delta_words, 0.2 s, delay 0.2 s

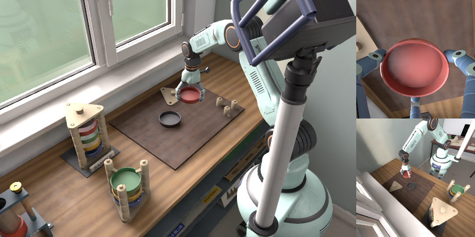R 73 887 1180, 0 100 2, -5 2 -100, 102, tips 0 -60 147, 50 29 146, -51 29 146. Base. Camera 1041, 1 66 75, 100 -2 0

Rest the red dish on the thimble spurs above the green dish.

R left 43 up 21 near 87 tipaway 0 close 15t500509500i485492499m515492500 B500500500
